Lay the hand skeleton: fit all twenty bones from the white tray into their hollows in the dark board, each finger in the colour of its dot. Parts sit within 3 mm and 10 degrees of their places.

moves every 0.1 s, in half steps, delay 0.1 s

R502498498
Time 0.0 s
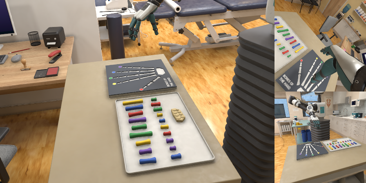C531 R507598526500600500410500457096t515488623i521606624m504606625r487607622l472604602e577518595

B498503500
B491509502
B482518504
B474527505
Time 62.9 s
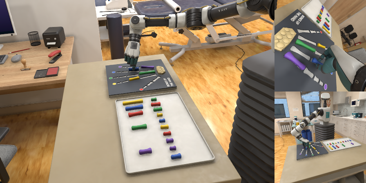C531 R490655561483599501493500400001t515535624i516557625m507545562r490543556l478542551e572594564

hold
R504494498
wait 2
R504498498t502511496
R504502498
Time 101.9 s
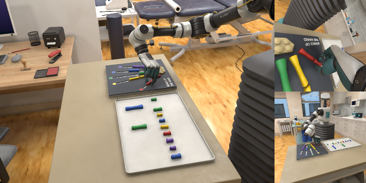C531 R510656526482596480574500433013t515528624i515567625m506544567r490541561l478540555e576604561

R504486500r500499505l500500503
R504474496t500504499i500498499m500500504l500500503
R504466482502506498500t500509498i501492498m500500502r500500499l501500501
R505468462504512496500t501510498i502490498m500500497r500500497l501501498
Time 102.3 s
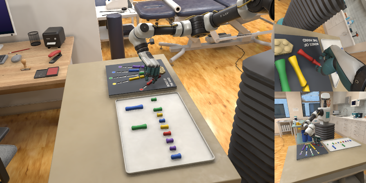C531 R511654525482596480574500433011t515530624i515568625m506543572r490540565l478540558e576603562

R509474436508522494500t500497501i500499501m500500502r500500501l500499501
R510482412510532490500t500497501i500502501r500500502
R514490390510540486500t500493502i499503502
R514494374510546484500
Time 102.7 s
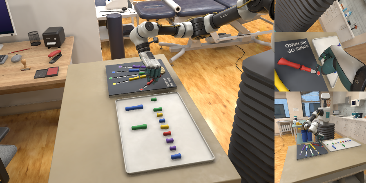C531 R512650510486599490560500420008t515531624i516565625m507543573r490540565l478539559e576608558

R514496368510548484500r500500501
R512496368508548484500t500499500
R514496368506548482500
R514498370506548482500
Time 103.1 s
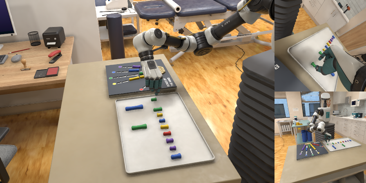C531 R514650488494600498536500407011t515529625i515565626m507543574r490540566l478539559e575619545

R512500380504544482500
R510506398504538484500
R509516424502528488500
R509524446502520492500
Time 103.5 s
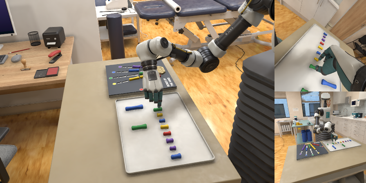C531 R517651467506600501508500400011t515528625i515565626m507543574r490540566l478539559e577629521

R506528472500512498500
R504526490500504500500
R502522500
R502518500
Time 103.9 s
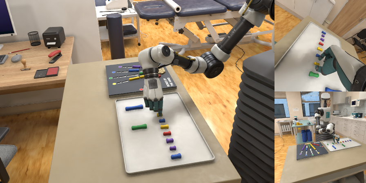C531 R517657461509600500502500400011t515528625i515565626m507543574r490540566l478539559e580632513

hold
hold
hold
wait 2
R502500500500502500500t500506500i501493500
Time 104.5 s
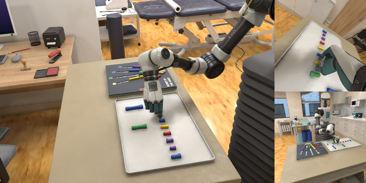C531 R517659461509600500502500400011t515528625i515565626m507543574r490540566l478539559e580633513

R500504500
Rt500506500i501493500
Rt500505500i501493500
R502496498t499505500i500493500
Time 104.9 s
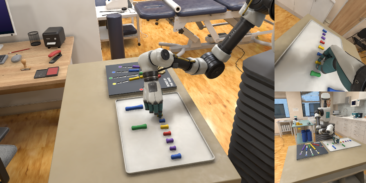C531 R517660462509600500501500400001t515535625i516557627m507543574r490540566l478539559e581633513

Rt500502499i500496499
Rt501506498i501493497m500500499r500500499l501501499
Rt502512496i502490496m500500497r500500497l501501498
Rt502516495i502491496l501500497
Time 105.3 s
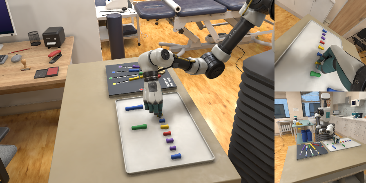C531 R517660461509600500501500400000t515533625i517553626m507543573r490540566l479539559e581633513

R502494500t501515495i501492496m500500497r500500497l500500497
R504486500t501514495i501493496m500500497r500500497
R500472502500506502500m500500497r500500497l500500498
R496456510500514502500t502514495i502491495m500500497r500500497l501501498
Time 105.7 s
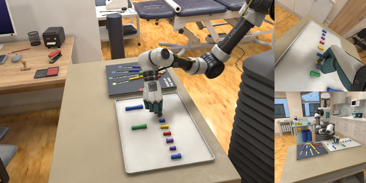C531 R517658461509600500501500400000t515535624i516555626m507544569r490540562l479539556e580633513

R486452522500528500500
R481456536500540500500t502511497i502488496m500500497r500501497l500501498
R473468546500554500500
R469480555500562500500t502510497i502487496m500500497l500500498
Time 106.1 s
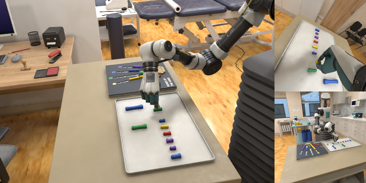C531 R514651466508600499481500402000t515537624i517556626m507544566r491540558l479541553e579631519

R465490557498568500500m500501498r499501498l500501498
R465494557500568500500
R465496559500570500500
R465496559500570502500m500501499r500502499
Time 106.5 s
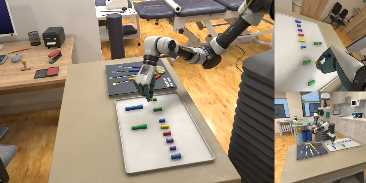C531 R507649477508600495440500420000t515536624i517556626m507545563r490541556l478542551e582630531

R465498559500570502500
R465498559500570502500
R465498559500570500500
R465498559502570500500
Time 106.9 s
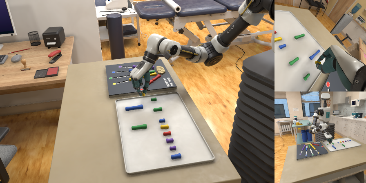C531 R499649489504600491410499455000t515536624i517556626m507546563r490543556l478542551e586630538

R465498559502568500500
R465498557502568500500
R465496559500570500500
R465496557500570500500
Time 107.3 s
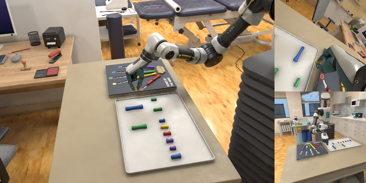C531 R492649500500600491400500500000t515536624i517556626m507546563r490543556l478542551e586630536

R465496559502570500500
R465498557502570500500
R465498559502572500500
R465498557502572500500
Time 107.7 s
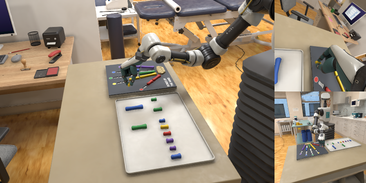C531 R484649512496600492410500544000t515536624i517556626m507546563r490543556l478542551e581630531

R467498557502570500500
R467498557500570500500
R467500555500566500500
R469502551500562498500
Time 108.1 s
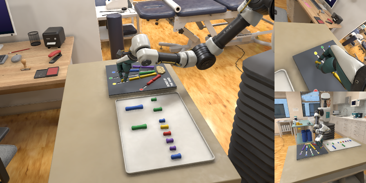C531 R477649523492600494440500580000t515536624i517556626m507546563r490543556l478542551e573626523

R475508540502552498500
R483514532502540500500
R490518520502526500500
R496518510500514502500
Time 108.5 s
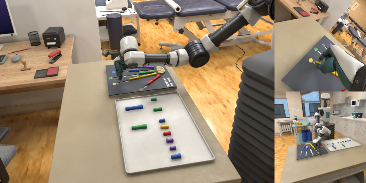C531 R472652531492600497468500595000t515536624i517556626m507546563r490543556l478542551e564619516

R500514502
R502508500
hold
Rt503511496
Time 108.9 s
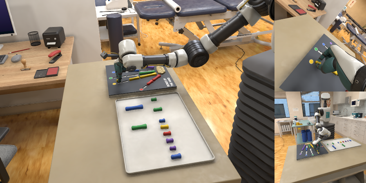C531 R471655532491600497472500596000t515536624i517556626m507546563r490543556l478542551e563618515

hold
hold
hold
R504494500
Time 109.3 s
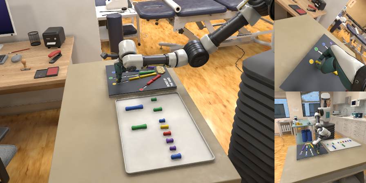C531 R471655532491600497472500596000t517536624i517555626m507546563r490543556l478542551e563618515

hold
R504494500
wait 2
R504498498500496500500
R506502496500494500500
R506506496
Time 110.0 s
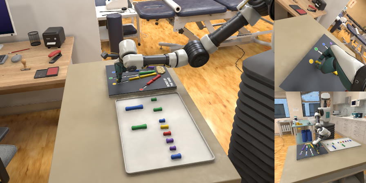C531 R472655532491600497471500596000t517536624i517555626m507546563r490543556l478542551e564619515

hold
R504502498
hold
hold
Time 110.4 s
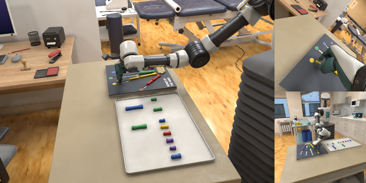C531 R472656531491600497470500595000t517536624i517555626m507546563r490543556l478542551e565619516

R502496500t500511497
hold
Rt500506499i500494498
Rt501500500i500501500
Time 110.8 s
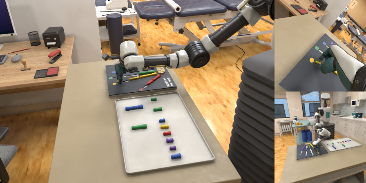C531 R472657531491600497470500595000t516536624i517555626m507546563r490543556l478542551e564620516

Rt501498500i500503500
Rt501496499i500504500
Rt500492499i499510499m500500502r500499502l500499501
Rt499493500i498511499m500498506r500497503l500498505
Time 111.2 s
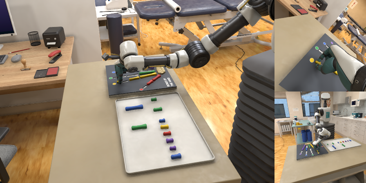C531 R472657531491600497470500595004t517532624i517559626m507546563r490543556l478542551e564619516

Rt499497500i499507499m500499504r500498506l500499504
Ri499501500m500499506r500499504l501498504
R504488500t499501500m500501504l501499504
R504478500r500500502l501499504
